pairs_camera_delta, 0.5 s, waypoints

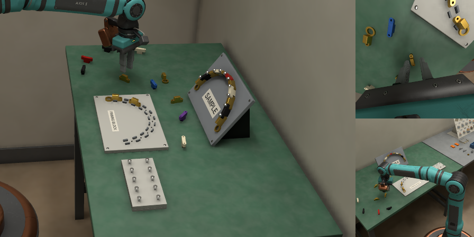R -177 -178 2042, -9 84 53, -56 40 -73, 26. Camera 1027, 9 -84 -54

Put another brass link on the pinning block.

position x=-7 y=+6 z=+26 rotation rx=+0.5 ry=+0.2 rz=+0.7
